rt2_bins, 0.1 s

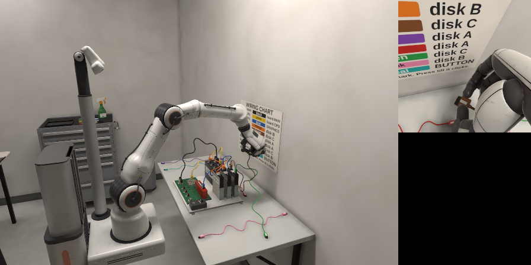R 771 219 270, 0 38 -92, 78 -58 -24, 7, tips 25 46 155, 25 85 156, 9 64 89, -15 61 79, -32 60 72. Base. Camera 32 -931 814, 33 90 -29, 94 -34 -1

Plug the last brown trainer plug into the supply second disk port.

0 128 128 128 127 128 129 255 128 128 128 128 128 128 128 128 128 128 128 128 128 128 128 128 128 128
